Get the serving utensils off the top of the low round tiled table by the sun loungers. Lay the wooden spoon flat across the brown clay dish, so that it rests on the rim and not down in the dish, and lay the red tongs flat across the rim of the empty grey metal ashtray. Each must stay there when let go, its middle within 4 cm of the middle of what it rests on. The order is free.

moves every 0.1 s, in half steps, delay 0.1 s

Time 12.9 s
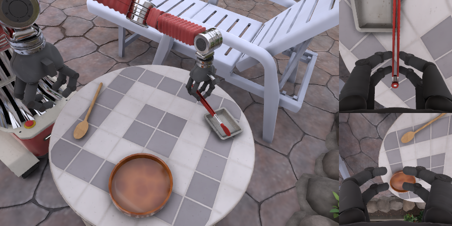C551 R436607344500600500559500581027t518478631i518521631m482521631r482479631e376573295 L544666408505599490412499452008t518512644i518488644m482488644r482512645e479614468

L540520468497486496500
L526522480499492496500
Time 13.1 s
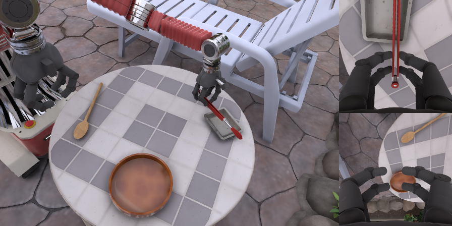C551 R436607344500600500559500581027t518477631i518520630m482520630r482480630e376573295 L549668404506599490417499445008t518512644i518488644m482488644r482512645e480611459

L513522492
L506518497
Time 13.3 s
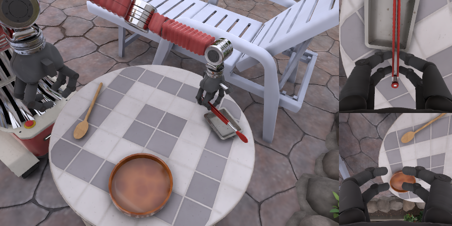C551 R436607344500600500559500581026t518479631i518520631m482520631r482480631e376573295 L552670401506599490418499442008t518512644i518488644m482488644r482512645e480610453

L502512500498500498500
L500506500
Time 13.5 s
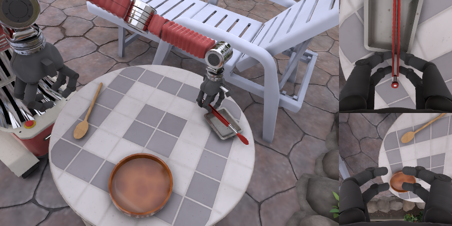C551 R436607344500600500559500581025t518479631i518520631m482520631r482480631e376573295 L553673401507599490419500442008t518512644i518488644m482488644r482512645e480610451

L500500500t500481490i500527485r500464476
hold
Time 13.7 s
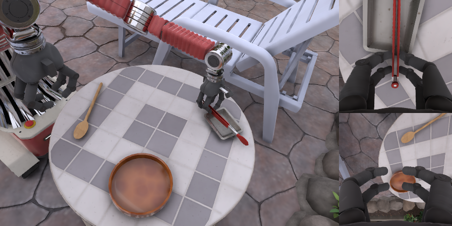C551 R436607344500600501559500581025t518479631i518520631m482520631r482480631e376573295 L553674401507599489419500442008t518512644i518488644m482488644r482512645e480610451

hold
hold
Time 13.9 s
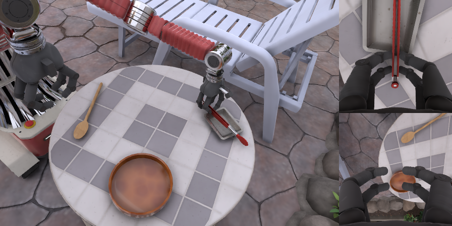C551 R436607344500600501559500581025t518479631i518520631m482520631r482480631e376573295 L553674401507599489419500442008t518512644i518488644m482488644r482512644e479610451

R499508510500504500500e500494500 L498496500500500500500t500490496i500515494m500519491r500480490
R497522525500508500500e500482502 Lt500500499i500501500m500501500r500499500
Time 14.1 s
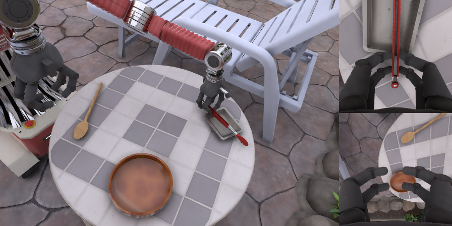C551 R436607344500600501559500581025t518479631i518520631m482520631r482480631e376573295 L553674401507599489419500442008t518512644i518488644m482488644r482512644e479610451

R496542545500514500500e507478507 Lt500501500i500499500m500499500r500501500
R496558561500522500500e518492514
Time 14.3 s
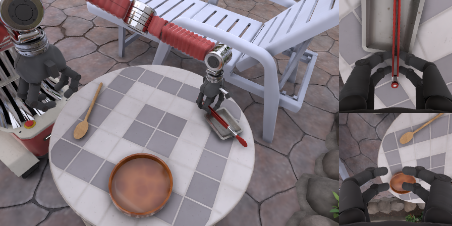C551 R436611347499600500562500579025t518479631i518520631m482520631r482480631e376572295 L553674401507599490419500442012t518514645i518486645m482486645r482514645e479610451

R496570571500530500500e529516518 Lt500498499m500501499r500499499
R495570569500534498500e533530522 Li500504498m500502499r500499499
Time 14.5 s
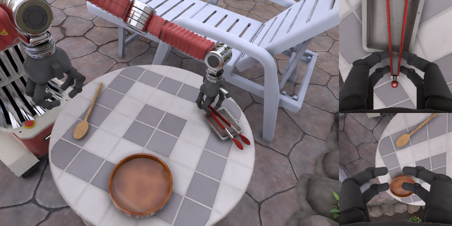C551 R436617354499600500569500573025t518479631i518520631m482520631r482480631e377570297 L553674401507599490419500442021t518518646i518481646m482483646r482516645e479610451

R495568569500534498500e536534525 Lt500500498i500501498m500499499r500503499
R495564567500534500500 Lt500506499i500495499m500492500r500509500
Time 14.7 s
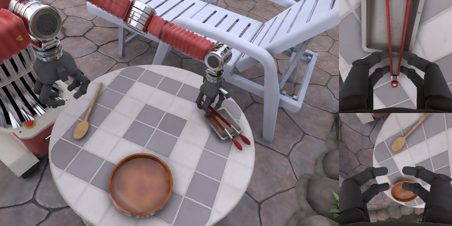C551 R436625361500600500577500564025t518479631i518520631m482520631r482480631e381573299 L553674401507599490418500442022t518519646i518481646m482483646r482517645e479610451

R496562563500536500500 Lt500508500i500493500m500489501r500512501
R496562563502536500500 L500494502t500507500i500493500m500489501
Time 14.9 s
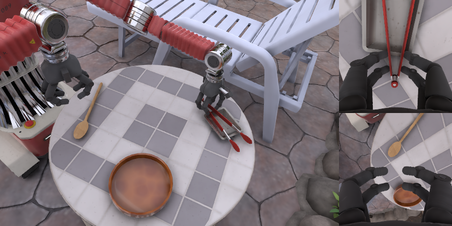C551 R435632368499600500585501553025t518479631i518520631m482520631r482480631e385576302 L553674401507599489418500442030t518523645i518477646m482479645r482521645e479610451

R496560561502534498500 L498486502t500505501m500495501r500505501
R496560561500534498500 L497474505t500501501i500498501r500501501
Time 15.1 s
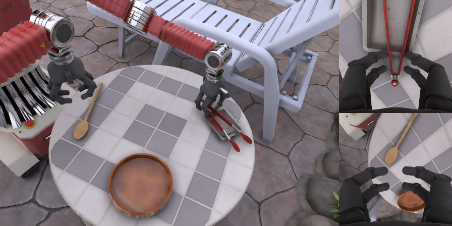C551 R435639374499600500591500542025t518479631i518520631m482520631r482480631e389580305 L553674401507599489419500442039t518528646i518473646m482472646r482528646e479610451

R496558561500534498500 L491454507
R497562565500536500500 L485436510m500501500e509492539
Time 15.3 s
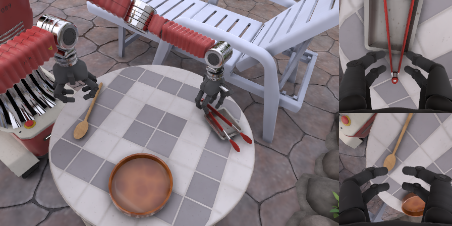C551 R435645380500600500595500531025t518479631i518520631m482520631r482480631e392585309 L553671401507599490419500442041t518529646i518472646m482472647r482528646e480610452

R495566567500536500500 L470424514502500502500
R497570567500536500500e525560551 L454422520t500502500i500498500m500498500r500502500
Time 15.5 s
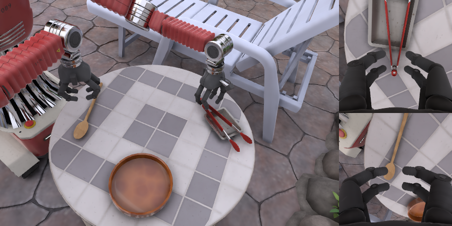C551 R435652387500600500598500518025t518479631i518520631m482520631r482480631e395589314 L551664402508599490419500442040t518528647i518472647m482472647r482528647e480609456

R495574567502534498500 L441430524503500504500t500505500i500494500m500495500r500505500
R497578565500532498500 L433438527505500503500t500509500i500491500m500491500r500509500
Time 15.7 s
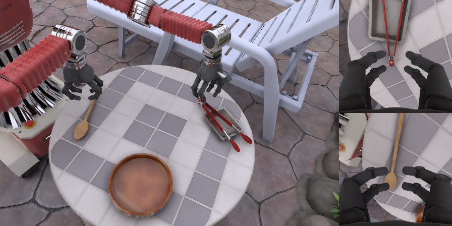C551 R434660394499600500600501506025t518479631i518520631m482520631r482480631e398595319 L546656404507599490419500442041t518529647i518472647m482471647r482529647e481609463

R497576555500524498500 L431444526505500503500t500509500i500491500m500491500r500509500
R497568539500516498500 L439452524505500503500
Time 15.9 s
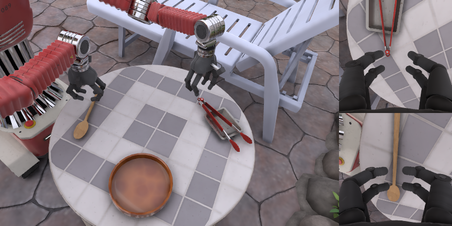C551 R434668401500600499600500495025t518479631i518520631m482520631r482480631e400602325 L539650407507599492419501442052t518534647i518466647m482467647r482534647e481610469

R497554521 L452464519e500496532
R499532508502504500500 L471476512e503490522
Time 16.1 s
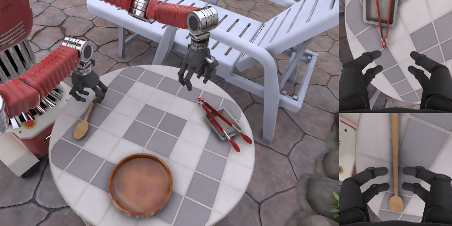C551 R434676404500600499599500490025t518479631i518520631m482520631r482480631e401607329 L533646410506600493419501442060t518538647i518463647m482463647r482537647e480611474

R500516500 L485486506501500504500e501492510
R500504498500500500500 Le500496502
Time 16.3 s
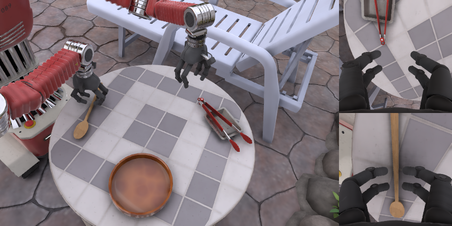C551 R434679405500600500599500489025t518479631i518520631m482520631r482480631e401609331 L530644411505600494419501442061t518538647i518462647m482462647r482538647e480610477

hold
hold
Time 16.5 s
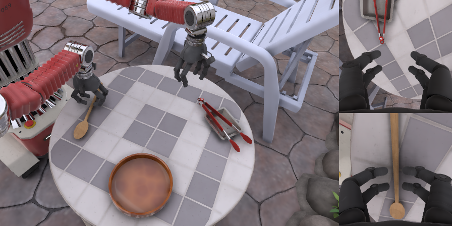C551 R434679405500600500599500489025t518479631i518520631m482520631r482480631e400610331 L530644411504600494419500442061t518539647i518462647m482462647r482538647e480610477

hold
R500502500
R500506500
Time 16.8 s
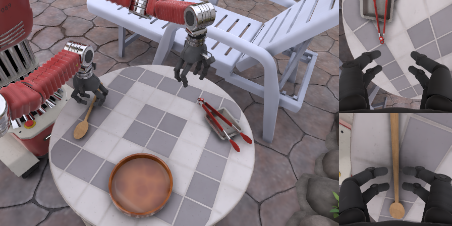C551 R434679405500600500599500489025t518479631i518520631m482520631r482480631e400609331 L530644411504600494419500442061t518539647i518462647m482462647r482538647e481610477

R500510500
R500508502
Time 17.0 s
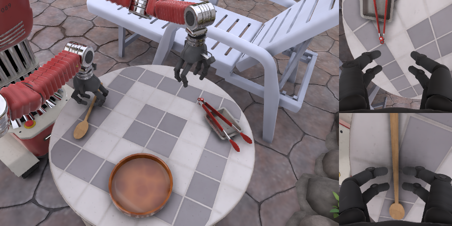C551 R434680404500600500599500489025t518479631i518520631m482520631r482480631e400610331 L530644411504600494419500442061t518539647i518462647m482462647r482538647e481610477

R498508502
R498510500
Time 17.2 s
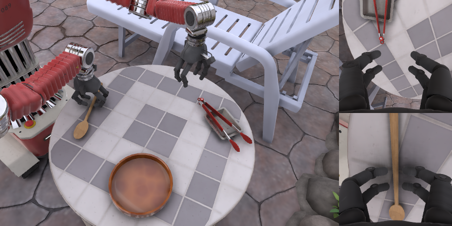C551 R434681405500600500599500489025t518479631i518520631m482520631r482480631e400611331 L530644411504600494419500442061t518539647i518462647m482462647r482538647e481610477

R500510500
R500510500
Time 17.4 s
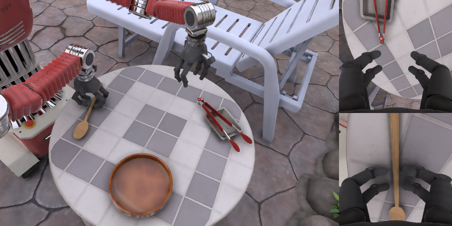C551 R434682405500600500599500489025t518479631i518520631m482520631r482480631e400611331 L530644411504600494419500442061t518539647i518462647m482462647r482538647e481610477

R500508500
R498508500
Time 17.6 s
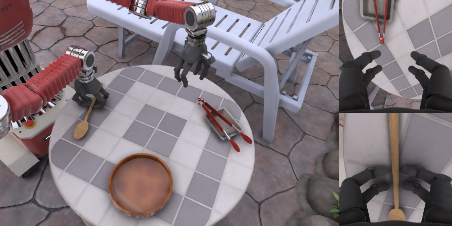C551 R434684405500600500599500489025t518479631i518520631m482520631r482480631e400612331 L530644411504600494419500442061t518539647i518462647m482462647r482538647e481610477

R498496500i500501500
hold
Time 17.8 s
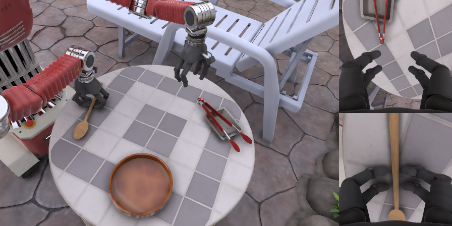C551 R434684405500600500599500489025t518479630i518520630m482520630r482480630e399612331 L530644411504600494419500442061t518539647i518462647m482462647r482538647e481610477

R500496500m500501500
hold
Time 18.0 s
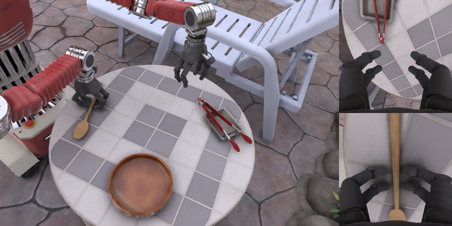C551 R434684405500600500599500489026t518479631i518521630m482521631r482479631e400612331 L530644411504600494419500442061t518539647i518462647m482462647r482538647e481610477

hold
hold
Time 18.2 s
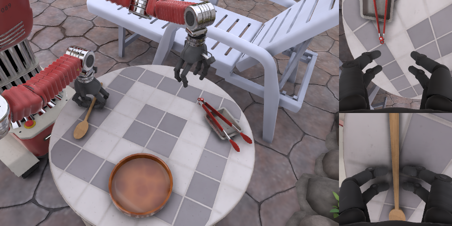C551 R434684405500600500599500489026t518479631i518521630m482521630r482479631e400612331 L530644411504600494419500442061t518539647i518462647m482462647r482538647e481610477

R500498500
Rt500502500i500499500m500498500r500502500
Rt500505500i500495500m500495500r500505500
hold
Ri500495500m500495500r500505500
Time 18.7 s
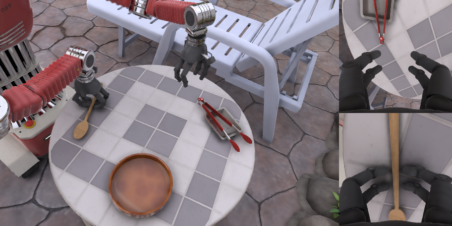C551 R434684405500600500599500489023t518481631i518520630m482520630r482481631e399612331 L530644411504600494419500442061t518539647i518462647m482462647r482538647e481610477

Rt500502500i500495500m500495500r500505500
Rt500502500i500495500m500495500r500505500
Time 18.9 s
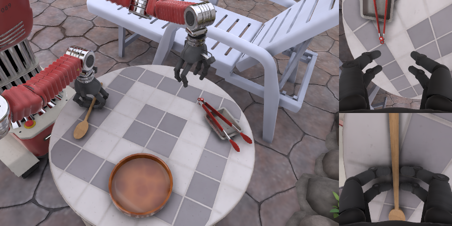C551 R434684405500600500599500489017t518484630i518517630m482517630r482484631e399612331 L530644411504600494419500442061t518539647i518462647m482462647r482538647e481610477

Rt500503500i500495500m500495500r500505500
Rt500503500i500495500m500495500r500505500
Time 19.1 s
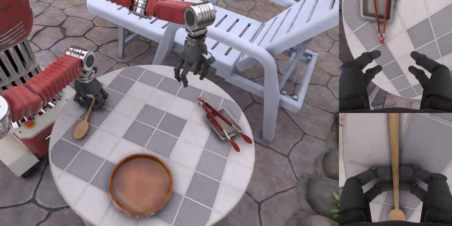C551 R434684405500600500599500489013t518485630i518514630m482514631r482487631e399612331 L530644411504600494419500442061t518539647i518462647m482462647r482538647e481610477

Rt500504500i500500501m500500499r500500499
Rt500501499i500497498m500496498r500504498
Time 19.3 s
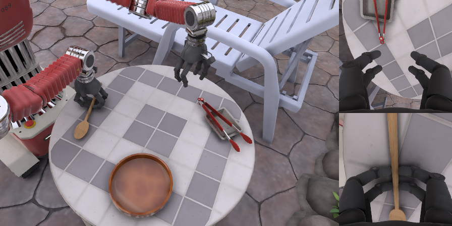C551 R434684405500600500599500489010t518487631i518512631m482512631r482488631e400612331 L530644411504600494419500442061t518539647i518462647m482462647r482538647e481610477

Rt500504496i500491494m500490494r500510494
Rt500508494i500485490m500484491r500516491
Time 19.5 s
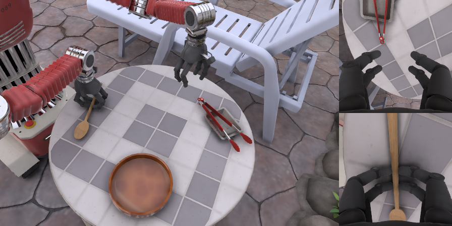C551 R434684405500600500599500489009t518487631i518512631m482513631r482488631e400612331 L530644411504600494419500442061t518539647i518462647m482462647r482538647e481610477

Rt500509494i500484490m500484490r500516490
R498492500i500486492
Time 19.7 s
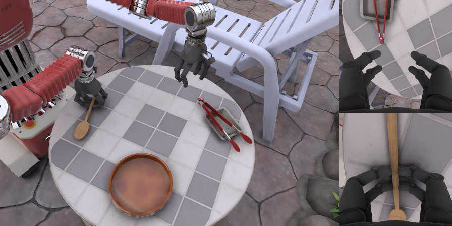C551 R434684405500600500599500489007t518488629i518511629m482511630r482489630e399612331 L530644411504600494419500442061t518539647i518462647m482462647r482538647e481610477

R498482500m500485491r500515491
R500466500t500508496
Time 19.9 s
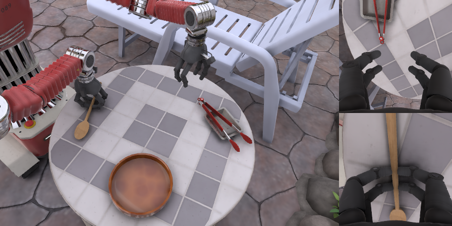C551 R434684405500600500599500489006t518488629i518510629m482511630r482489630e400612331 L530644411504600494419500442061t518539647i518462647m482462647r482538647e481610477

R500454500
R498448502
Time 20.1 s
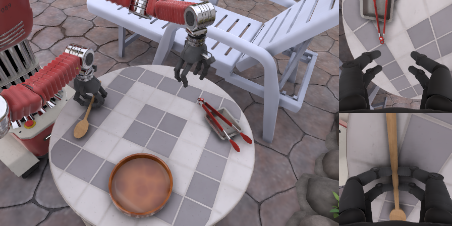C551 R434681404500600500599500489006t518488629i518510629m482511630r482489630e400611331 L530644411504600494419500442061t518539647i518462647m482462647r482538647e481610477

R500448500
R500464500
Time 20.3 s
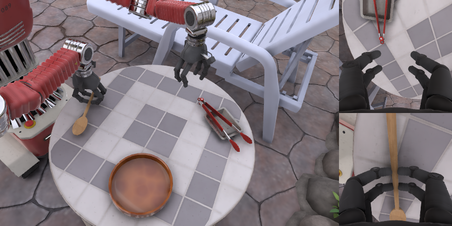C551 R434676405500600500599500489006t518488629i518510629m482511630r482489630e400609330 L530644411504600494419500442061t518539647i518462647m482462647r482538647e481610477

hold
hold
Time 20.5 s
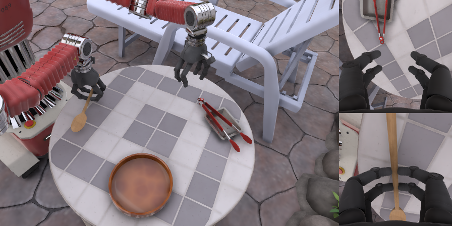C551 R434671404500600500599500489006t518488629i518510629m482511630r482489630e401607330 L530644411504600494419500442061t518539647i518462647m482462647r482538647e481610477

hold
R505490491500496500500
